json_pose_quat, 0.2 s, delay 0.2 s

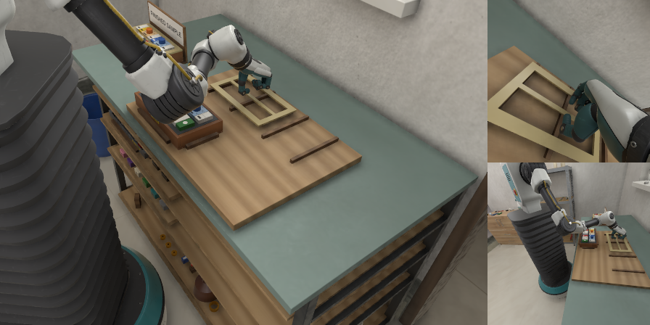R 393 -533 57, 0 0 -100, 64 -77 0, 12, tips 17 28 106, 17 66 108, 6 43 74, -10 40 66, -21 39 59. Base. Camera -679 -559 743, 74 3 -67, 7 -100 4
{"arm": {"position": [0.393, -0.533, 0.057], "rotation": [0.002, 0.941, 0.340, 0.000], "gripper": 0.012, "thumb": [0.017, 0.028, 0.106], "index": [0.017, 0.066, 0.108], "middle": [0.006, 0.043, 0.074], "ring": [-0.010, 0.040, 0.066], "little": [-0.021, 0.039, 0.059]}, "base": [0.000, 0.000, 0.000]}

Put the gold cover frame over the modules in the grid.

{"arm": {"position": [0.392, -0.532, 0.038], "index": [0.018, 0.066, 0.108], "ring": [-0.010, 0.040, 0.067]}}
